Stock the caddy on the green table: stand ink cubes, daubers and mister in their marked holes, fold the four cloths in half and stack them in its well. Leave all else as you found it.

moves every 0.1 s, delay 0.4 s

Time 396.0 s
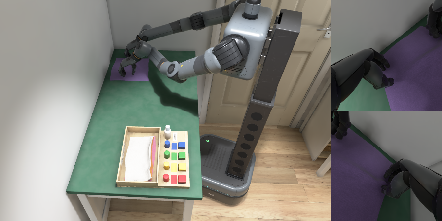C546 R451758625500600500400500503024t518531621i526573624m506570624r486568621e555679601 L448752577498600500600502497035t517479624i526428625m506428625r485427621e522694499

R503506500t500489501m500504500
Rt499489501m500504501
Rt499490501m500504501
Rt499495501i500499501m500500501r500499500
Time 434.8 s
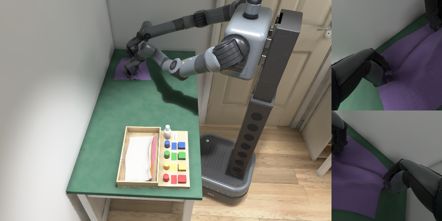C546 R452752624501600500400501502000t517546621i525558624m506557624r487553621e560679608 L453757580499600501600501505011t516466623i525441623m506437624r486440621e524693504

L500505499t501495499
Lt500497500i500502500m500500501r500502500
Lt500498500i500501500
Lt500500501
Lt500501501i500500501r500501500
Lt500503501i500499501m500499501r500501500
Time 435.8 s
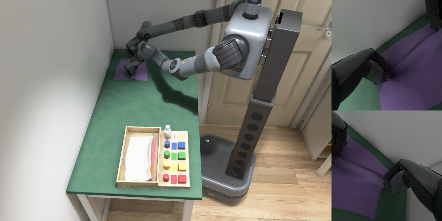C546 R452752624501600500400501502000t517546621i525558624m506557624r487553621e560679608 L452757579498600501600502506001t517459622i524444623m506440623r487444621e524693504

L500502499i500497501
L500502499t500503501
L500499498
L500495499t500503501r500499500
L501493500499501500500t500504501i500497501m500498501r500496500
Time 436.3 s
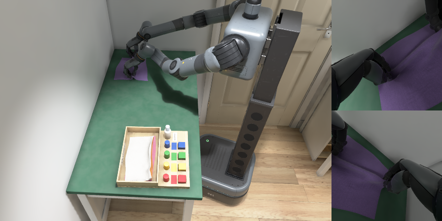C546 R452752624501600500400501502000t517546621i525558624m506557624r487553621e560679608 L452757580498600500600501506004t517462622i524443624m506440624r487445621e524693504

L501492500499502500500t500507500i501494500m500496500r499491500
L501492501500502500500t500508500i501492500m500494500r499491500
L501493503500503499500t500505500i500496500m500497500r499493500
L502496506500503499500t500506500i501494500m500494500r499492500
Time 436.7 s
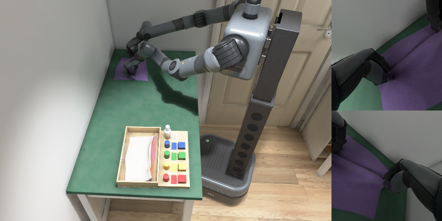C546 R452753624501600500400501502000t517546621i525558624m506557624r487553621e560679608 L452756579499600500600501505008t517465623i525441624m506439624r487445621e524693503

L502498507500503500500
L502499507500503500500t500505500i500495500m500495500r500494500
L501500506500502500500t500504500i500497500m500497500
L501500504500501500500i500497500m500497500
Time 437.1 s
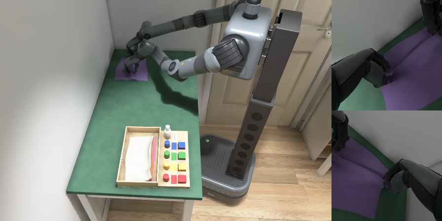C546 R452752624501600500400501502000t517546621i525558624m506557624r487553621e560679608 L453753580499600500600501502021t517472623i525434624m506434624r486436621e523693502

L501500502500501500500t500502500r500499500
hold
L500500501
hold
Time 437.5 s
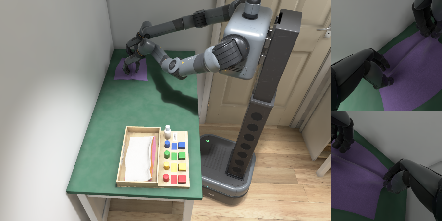C546 R452753624501600500400501502000t517546621i525558624m506557624r487553621e560679608 L453752583499600499600501498032t517477623i526429624m506429624r485428621e523692504

hold
Li500501500m500501500
L500501499t500498500i500502500m500502500r500502500
L500501499500499501500t500497500i500501500m500501500
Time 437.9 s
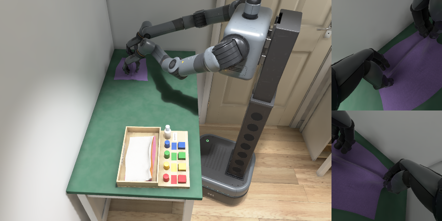C546 R452753624501600500400501502000t517546621i525558624m506557624r487553621e560679608 L453753583499600499600501497035t517479623i526427624m506427624r485428621e524692504

L500502499501498501500t501491499i500504500m500502500r500503500
L501502499501498501500t500500501i500500501m500500501
L501503498500498501500t500493498i500504499m500503499
L501504499t499502500i500501500m500502500
L500505499m500501500e498498500
L500505500m500501500
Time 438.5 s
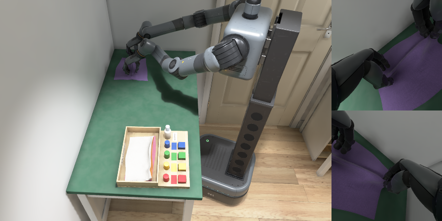C546 R452753624501600500400501502000t517546621i525558624m506557624r487553621e560679608 L453753583499600500600501499030t517475623i526429624m506429624r485430621e524692504

L500504499
L500502500
L500501500
hold
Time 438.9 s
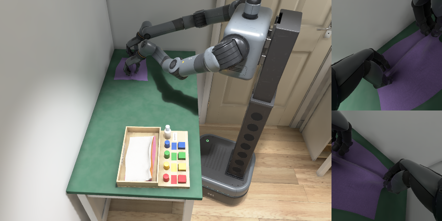C546 R452753624501600500400501502000t517546621i525558624m506557624r487553621e560679608 L454755583498600500600502500026t517474623i525431624m506431624r485431621e524692504

hold
hold
L500501499
L500503499
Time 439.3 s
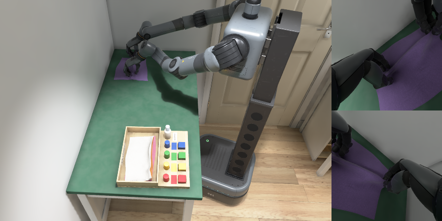C546 R452753624501600500400501502000t517546621i525558624m506557624r487553621e560679608 L453756583498600500600502500027t516475623i525431625m506432624r485431621e524692505

L500503500
L500503501
L500504500
Lt501500501
hold
Lt502500501
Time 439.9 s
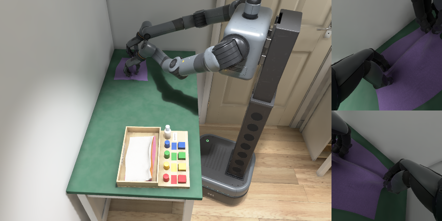C546 R452752624501600500400501502000t517546621i525558624m506557624r487553621e560679608 L453757583498600500600502500027t516475623i525431625m506432624r485431621e524692505

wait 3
Lt503501500
L500504499500500499500
hold
L500503500
hold
L500504500
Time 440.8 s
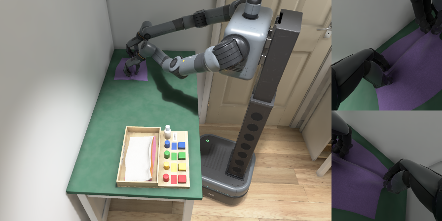C546 R452752624501600500400501502000t517546621i525558624m506557624r487553621e560679608 L453757583498600500600502500027t516475624i525431625m506432624r485431621e524692505

hold
L500504500500499499500
hold
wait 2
L501504500t501497500i500501500r500505500
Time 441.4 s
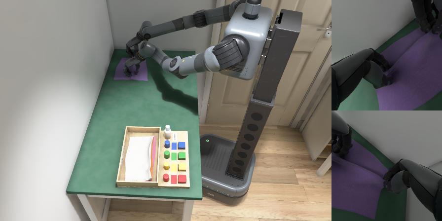C546 R452752624501600500400501502000t517546621i525558624m506557624r487553621e560679608 L453757583499600500600501500027t517475623i525432625m506432624r485431621e524691505

L502504500t501491498i500504499m500502499r501506500
L503504500t501482496i499509498m500504499
Lt502475492i499514496m500507498
L503504499t503475490i499518495m500508498r500502500
L504504499t502484493m500507498r500503500
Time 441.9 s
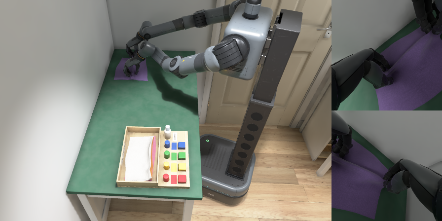C546 R452752624501600500400501502000t517546621i525558624m506557624r487553621e560679608 L453757583499600500600501501027t517475624i525432624m506432624r486433621e524691506

Lt501491496r500503500
Lt501493498i499512497m500503500r500503500
L502504499t500496499i499511497r500503500
Lt500500501i499509498m500501501r500503500
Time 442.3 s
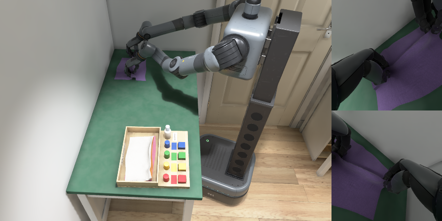C546 R452753624501600500400501502000t517546621i525558624m506557624r487553621e560679608 L454757583499600500600501501000t518454618i525439623m506438622r486437621e524692505

Lt500503502i499507499r500503500
Lt499505502i500505499m500500501
Lt499506503r500502500
Lt499506502i500503499
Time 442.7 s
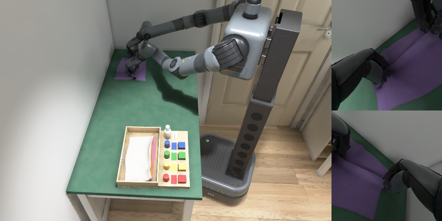C546 R452752624501600500400501502000t517546621i525558624m506557624r487553621e560679608 L454757583499600501600501501000t518453618i525439624m506441622r486441621e525692505

Lt500505502i500503500m500499501
Lt500509502i500498501m500496501r499493500
Lt500506502i500501501m500499501r500495500
L502505499
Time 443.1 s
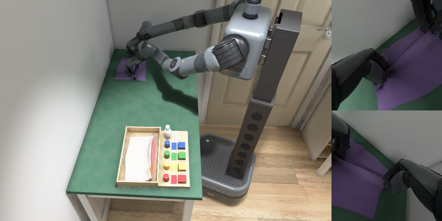C546 R452752624501600500400501502000t517546621i525558624m506557624r487553621e560679608 L454757583499600501600501501002t517459621i525439624m506441624r487444621e524692505

Lt499500500i500501500m500501500r500503500
L501505499t500490498i499507498m500503499r501506500
L501504499t501483494i499511496m500505498
Lt502481493i499513495m500506497
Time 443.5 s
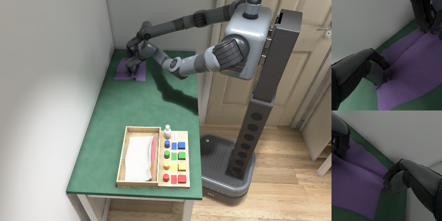C546 R452752624501600500400501502000t517546621i525558624m506557624r487553621e560679608 L454757583498600501600502501011t517466623i525438625m506439625r486439621e525692505

Lt503479490i499516494m500507497r500502500
Lt504476488i499518493m500507497
Lt504476487
Lt504476487i498519492m500508497r500501500
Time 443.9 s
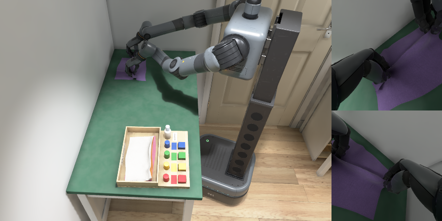C546 R452753624501600500400501502000t517546621i525558624m506557624r487553621e560679608 L454757583499600501600501501000t517456621i525441624m506443624r487445621e524692505

Lt504476487
Lr500501500
Lt504475487i498520492r500501500
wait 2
R500500500 L501502499m500509496r500501500
R500499500 L501500499i498521491
R500497501500499500500 L500497499t504474486e495498497
R500495500 L500494500500499500500e493496496
R500494499500498500500 L500490500
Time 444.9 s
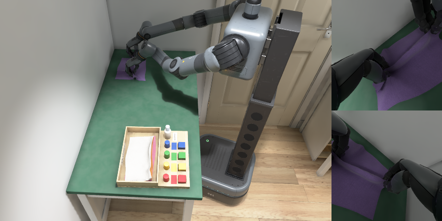C546 R452752624501600500400501502000t517546621i525558624m506557624r487553621e560679608 L454757583499600500600501501000t517455621i525442625m506444624r487447621e524692505

R500493500500498500500 L500488499499499500500
R500492501500498500500 L500487500499499500500
R501493501500498500500 L499486500500499500500
R501493500500498500500 L499486500500498500500
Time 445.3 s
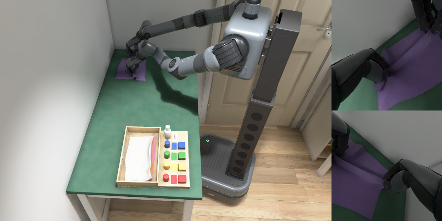C546 R452751624501600500400501502000t517546621i525558624m506557624r487553621e560679609 L454755583499600500600501501000t517455621i524442625m506444624r487448621e523691504

R500493499500498500500 L499487500
R500494500500498500500 L500489500
R500495500500498500500 L500491499500499500500
R500496500 L500494500
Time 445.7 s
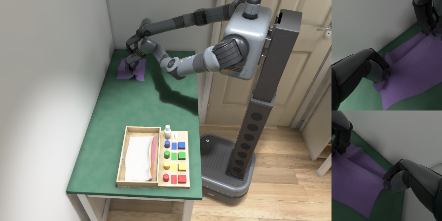C546 R452749625501600500400501499000t517546621i525558624m506557624r487553621e561678610 L454751583499600500600501503000t517455621i524442625m506444624r487448621e521691503

R500497500500499500500 L500496501
L500497500
hold
L500500500
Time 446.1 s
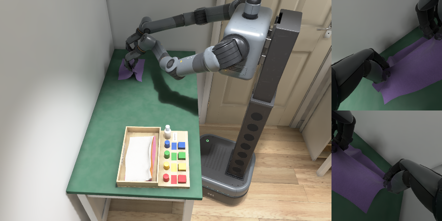C546 R452746624501600500400501495000t517546621i525558624m506557624r487553621e561677611 L454745582499600500600501505000t517455621i524442625m506444624r487448621e520690502

hold
hold
hold
L500501500
